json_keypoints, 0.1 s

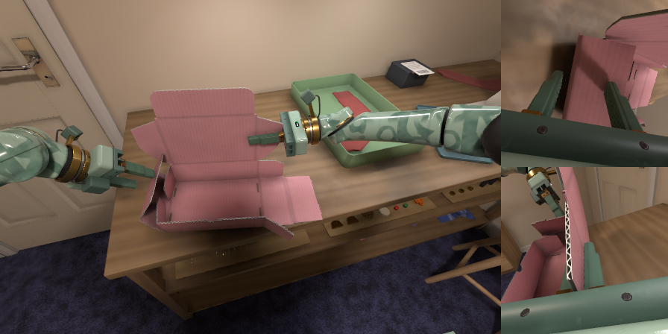R 573 -101 952, 14 98 -14, 99 -14 2, 2. L 538 174 905, 28 -56 -78, -11 -83 55, 54. Base. Head -11 48. Camera 163 -15 1318, 65 -13 -75, -19 -98 0
{"right": {"points": [556.0, -219.1, 968.3, 561.8, -99.9, 951.9, 584.1, -103.0, 952.3]}, "left": {"points": [504.0, 241.3, 998.5, 533.6, 143.8, 925.1, 541.7, 204.9, 884.4]}, "base": [0.0, 0.0, 0.000], "head": [-0.193, 0.845]}

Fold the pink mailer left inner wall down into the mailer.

{"right": {"points": [552.7, -216.2, 956.8, 559.2, -97.2, 939.7, 579.4, -100.1, 939.6]}, "left": {"points": [504.2, 234.1, 994.1, 533.5, 136.7, 920.6, 541.6, 197.8, 879.9]}, "base": [-0.1, -0.1, 0.000]}
